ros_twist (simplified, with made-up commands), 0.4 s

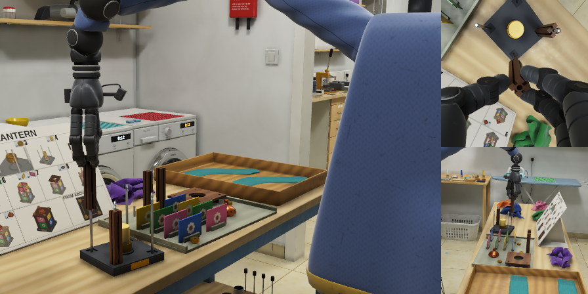R 712 172 245, -3 1 -100, -58 81 3, 12, tips 0 -18 176, 15 17 178, -15 17 178. Camera -242 975 506, 58 -79 -19, -80 -59 2

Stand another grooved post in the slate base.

twist: {linear: {x: 0.000, y: 0.000, z: -0.142}, angular: {x: 0.00, y: 0.00, z: 0.00}}
gripper: {position: 0.000}
thumb: {thumb_x: 0.000, thumb_y: 0.000, thumb_z: 0.000}
index: {index_x: 0.000, index_y: 0.000, index_z: 0.000}
middle: {middle_x: 0.000, middle_y: 0.000, middle_z: 0.000}
